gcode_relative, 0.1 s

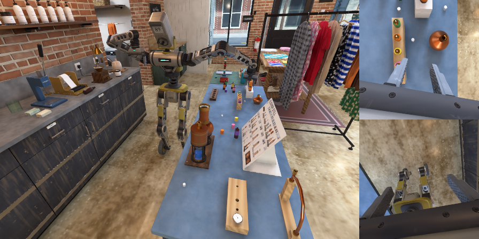R 315 -134 436, 0 0 -100, 0 -100 0, 110. L -45 714 214, -38 6 -92, 18 98 -1, 46. Base. Camera 1511 642 751, -80 -30 -51, -33 94 -4

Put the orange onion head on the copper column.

T2 G91 G1 X-12.9 Y15.3 Z-12.5 A-0.2 B0.8 C-3.1 S46.1
